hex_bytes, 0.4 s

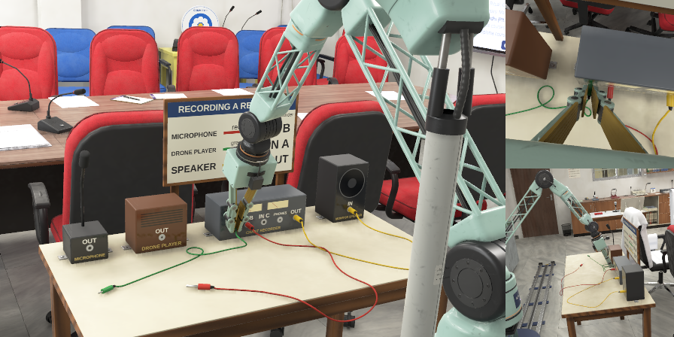R -18 717 1788, -17 94 31, 89 1 46, 10. Base. Camera 780, 1 29 96, 100 -5 0

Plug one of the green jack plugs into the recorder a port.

8037FA80580C8027F7D7E800800800
